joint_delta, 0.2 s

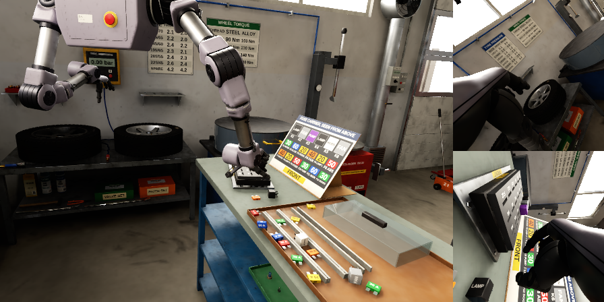R joints -54 38 69 -117 -46 129, 101 -582 92, 28 -73 -62, 96 18 23, 21, tips 15 21 124, 23 72 126, 5 44 74, -11 40 66, -27 38 60. L joints -25 5 135 0 -45 -2, 408 288 310, 47 8 -88, -88 10 -46, 96, tips 15 12 123, 26 -105 124, 5 -106 125, -16 -106 122, -40 -102 103. Torso joints 714. Base. Camera -1007 -580 508, 95 14 -29, 16 -98 5

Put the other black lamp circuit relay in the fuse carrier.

R530478420461493536501t500500500i500500500m500500500r500500501l500500500 L500499500500500499500 B500500500
